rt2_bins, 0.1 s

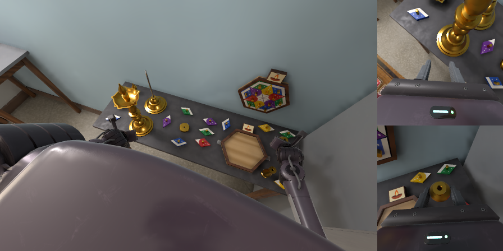R 591 -240 98, 71 -11 -69, -15 -99 0, 49. L 273 436 119, 36 34 -87, 68 -73 0, 44. Base. Camera 112 30 817, 43 22 -87, 45 -89 0

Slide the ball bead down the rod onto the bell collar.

0 128 127 128 128 128 128 165 128 127 128 128 128 128 154 128 131 128
